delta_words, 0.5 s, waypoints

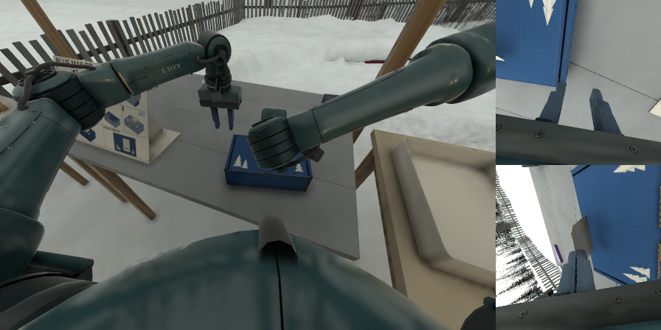R 60 276 346, 12 57 81, -8 82 -57, 0. L -76 319 451, 0 100 1, -99 0 16, 35. Base. Head 7 49. Camera 453, 0 75 66, 100 0 0

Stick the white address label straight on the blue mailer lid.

R left 1 near 2 tipaway 0 L right 1 B500500500 E500500
